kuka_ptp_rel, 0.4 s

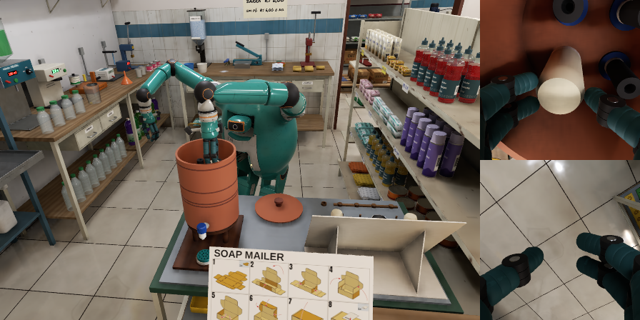R joints 78 116 -79 119 104 -74 -69, 307 -474 980, 0 0 -100, 2 100 0, 28, tips 0 -23 145, 12 22 146, -12 22 147. L joints 119 52 -90 62 -72 99 -115, 570 227 1157, 4 9 -99, -85 -52 -9, 39, tips 0 30 145, 12 -27 147, -12 -25 146. Torso joints 479. Base. Camera 1266 884 1666, -70 -54 -47, -60 80 -4

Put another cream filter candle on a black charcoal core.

R: PTP_REL {A1 0.02, A2 0.04, A3 0.03, A4 0.13, A5 -0.03, A6 -0.02, A7 0.11}
R: GRIP(28.2)
L: PTP_REL {A1 3.21, A2 4.80, A3 1.81, A4 7.10, A5 -1.73, A6 -2.66, A7 4.10}
L: GRIP(39.8)
L: SET_thumb({thumb_x 0.0, thumb_y -1.1, thumb_z 0.0})
L: SET_index({index_x 0.0, index_y -2.1, index_z 0.0})
L: SET_middle({middle_x 0.0, middle_y -2.1, middle_z 0.1})
